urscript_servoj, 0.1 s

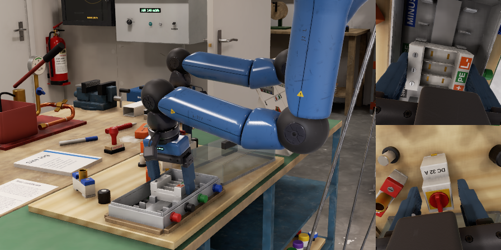R joints -9 26 71 0 -98 11, 584 -132 80, -1 0 -100, -3 -100 0, 56. L joints 1 -2 105 13 -103 -87, 424 171 62, 0 -23 -97, -100 -1 0, 81. Torso joints 744. Base. Camera -200 1155 498, 49 -83 -25, -86 -51 -1
servoj([-0.1636, 0.4557, 1.2451, 0.0013, -1.7098, 0.1902]) # right
rq_move(103) # right
servoj([0.0180, -0.0323, 1.8282, 0.2338, -1.7914, -1.5234]) # left
rq_move(34) # left
set_torso([0.744])
set_base([0.000, 0.000, 0.0000])

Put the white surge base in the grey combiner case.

servoj([-0.1635, 0.4566, 1.2431, 0.0013, -1.7087, 0.1902]) # right
rq_move(212) # right
servoj([0.0182, -0.0321, 1.8270, 0.2340, -1.7903, -1.5238]) # left
rq_move(5) # left
set_base([0.000, 0.000, -0.0001])
